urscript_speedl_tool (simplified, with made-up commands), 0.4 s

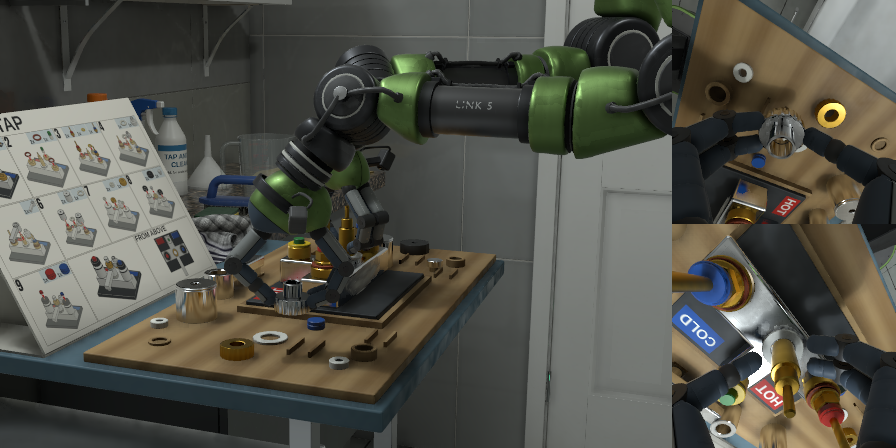R 17 300 1251, 9 100 -1, 60 -6 -80, 38, tips 0 -28 129, 12 28 131, -12 27 130. L -49 310 1017, 0 100 0, -100 0 -6, 32, tips 0 24 128, 12 -25 130, -12 -25 130. Base. Camera 379, 0 21 98, 100 0 0

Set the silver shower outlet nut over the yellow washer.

right: speedl(in_tool([0.070, -0.065, -0.137, 0.02, -0.03, 0.00]), a=5)
right: rq_move(179)
right: set_thumb([0.000, 0.000, 0.000])
right: set_index([0.000, -0.004, -0.001])
right: set_middle([0.000, -0.005, -0.001])
left: speedl(in_tool([-0.134, -0.018, -0.076, 0.01, 0.00, -0.72]), a=5)
left: rq_move(220)
left: set_thumb([0.000, 0.000, 0.000])
left: set_index([0.000, 0.000, 0.000])
left: set_middle([0.000, 0.000, 0.000])
set_base([0.000, 0.000, 0.000])
